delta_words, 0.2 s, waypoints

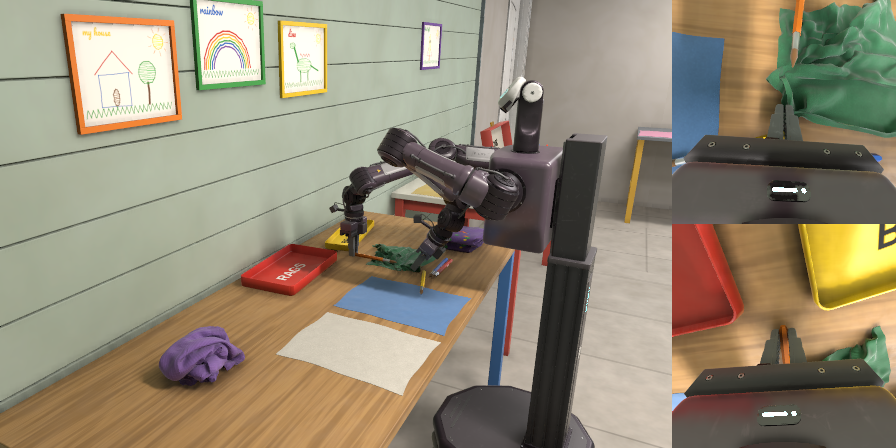R 63 683 1800, 0 100 0, 53 0 85, 12. L 264 682 1669, -45 85 27, 49 -2 87, 2. Base. Camera 1486, 0 31 95, 100 0 0

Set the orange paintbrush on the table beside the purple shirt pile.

R right 4 up 24 away 1 tipaway 0 close 3 L right 0 tipaway 0 close 2
